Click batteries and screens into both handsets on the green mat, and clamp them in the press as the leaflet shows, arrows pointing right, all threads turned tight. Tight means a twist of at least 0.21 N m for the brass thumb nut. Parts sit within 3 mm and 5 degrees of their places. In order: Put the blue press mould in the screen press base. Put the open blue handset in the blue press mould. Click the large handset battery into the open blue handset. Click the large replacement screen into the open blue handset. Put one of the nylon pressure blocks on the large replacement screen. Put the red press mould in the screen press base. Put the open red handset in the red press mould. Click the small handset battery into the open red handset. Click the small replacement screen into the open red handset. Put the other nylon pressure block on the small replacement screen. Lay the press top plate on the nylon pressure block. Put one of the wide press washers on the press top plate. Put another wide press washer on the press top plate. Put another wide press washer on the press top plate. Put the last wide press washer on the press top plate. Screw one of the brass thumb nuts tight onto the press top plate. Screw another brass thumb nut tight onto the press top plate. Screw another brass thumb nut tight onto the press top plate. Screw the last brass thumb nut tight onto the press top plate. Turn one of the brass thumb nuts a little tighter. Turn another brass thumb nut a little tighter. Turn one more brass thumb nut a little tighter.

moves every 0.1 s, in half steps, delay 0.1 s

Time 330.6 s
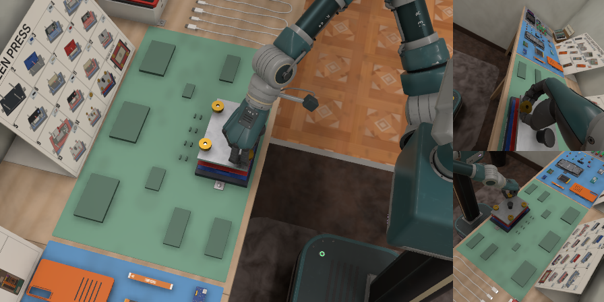C561 R516743388500600501444501417020t514528624i525563625m506563624r490543556l478542551e583654454

hold
R503498497500504500500t504517495i498492498m500494498
R503498497500506500500t501506499i499497499m500498499
R503500497500508500500t500499500i500501500m500501500
R503500497500500500500t500499500i500501500m500501500e502510510
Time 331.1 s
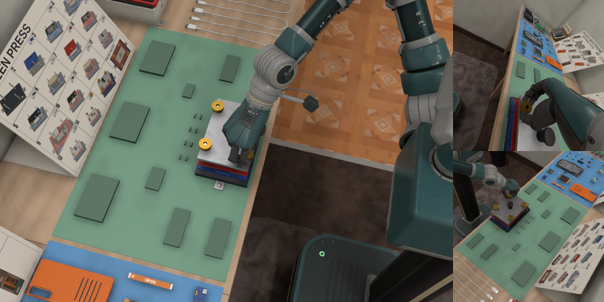C561 R516742388500600501441501419022t514527624i525564625m505564624r490543556l478542551e583652452

R503500497500460500500t501498500i500502500m500502500
R501500499500416500500t501498500i500502500m500502500
R499500501500394500500t501496500i500506500m500506500r500499502l500499501
R500500497500388500500t500495499i499507500m501507500r500497503
R503498494500386500500t501497500r500499505l501498505e419548476
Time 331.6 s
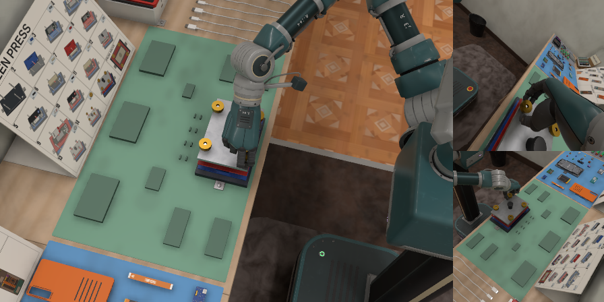C561 R516743388500600502505502400033t514522624i525570625m505570625r490541557l478541552e573673461

R504498496499386499500m501503501r500499504l501499503
R503498497499386499500r500500507l500500504
R503500497501386499500l500499504e420518436
R501500496503386500500
R501500496503386500500r500500502l501499503e437504430
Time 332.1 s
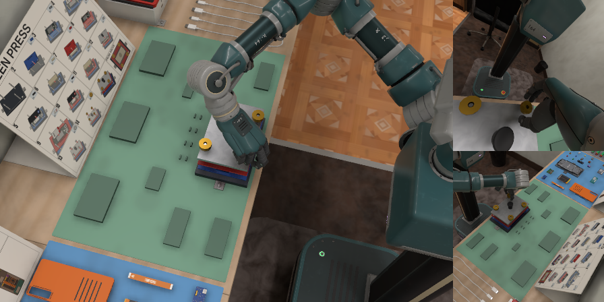C561 R516742388499600500587501451037t515520625i524573625m506573625r490540565l478539558e553678448

R501500499501386499500
R501500499501386499500e463480434
R501500499503386500500e477454430
R503498497501386501500e492432428
R503498497501386501500e501440445
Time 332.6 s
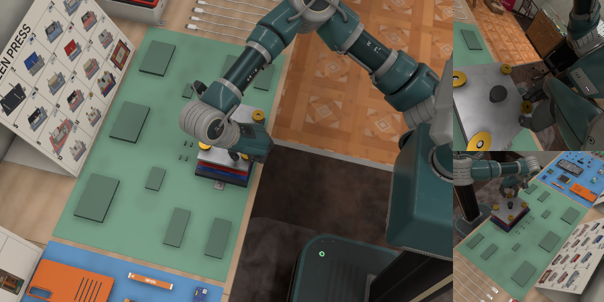C561 R516742387500600500582500557037t515520625i524573625m506573625r490540566l479539559e545671431

R501498499503386500500e508454464
R500500500503388500500e516456477
R500500500501388499500e524462495
R501498499500386500500
R503498497500386500500e530486538
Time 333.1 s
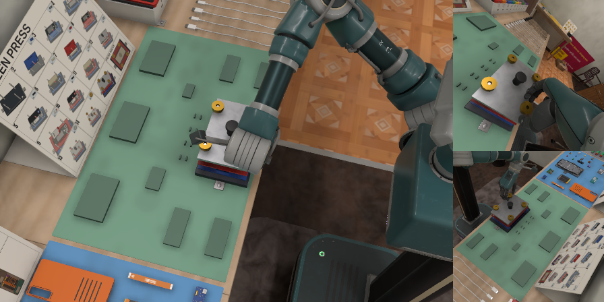C561 R516742388500600501505499600037t515520625i524573625m506573625r490540566l479539559e550661428

R501498499500388500500
R501500496500388500500
R500500497500388500500
R501500499499388499500
R501498499499388499500
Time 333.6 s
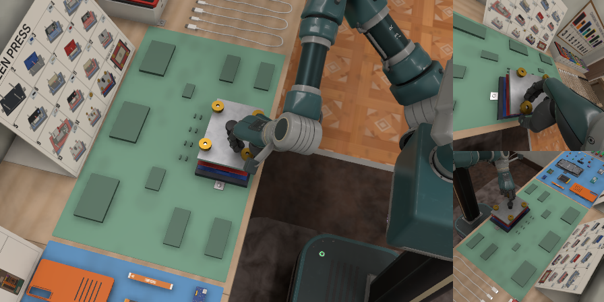C561 R516742388500600501418500558037t515520625i524573625m506573625r490540566l479539559e562663446

R503500497497388500500
R501500496499392501500e581554589
R500500497499400501500
R499498499497430503500
R499498499496468502500
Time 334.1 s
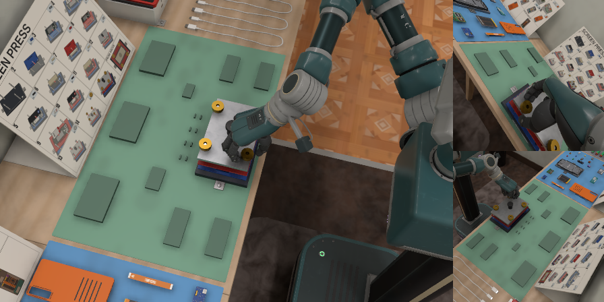C561 R516742388499600502403500474037t515520625i524573625m506573625r490540566l479539559e579675465

hold
R500500497
hold
hold
hold
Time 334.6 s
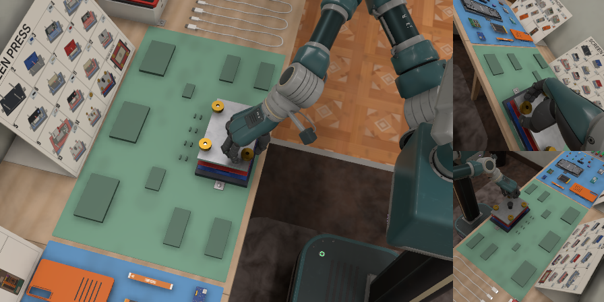C561 R516742388499600500404500471037t515520625i524573625m506573625r490540566l479539559e580676466

R503500500501500499500
hold
R503500497
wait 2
R500500497500502500500t500505500i500497500m500496500
R500500497500504500500t500506500i500491500m500495500
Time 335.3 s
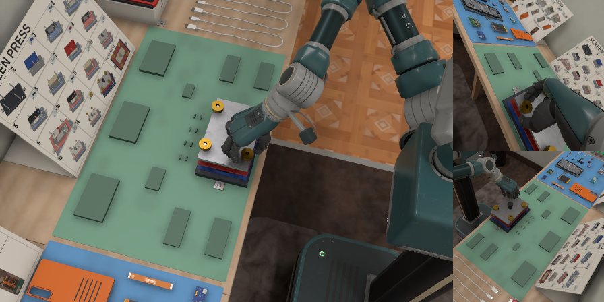C561 R516742388500600501404500471036t515521625i524572625m506572626r490540566l479539559e580676466

R500500497500504500500i500493500m500495500
R500498497500504500500t500505500m500494500
R500498497500504500500t500500499m500497500
R500500497501512501500t501514496i499493498m500494497r500500498l500500499
R501500499503546500500t502524493i498489497m499491496r500500497l500500497e469498483
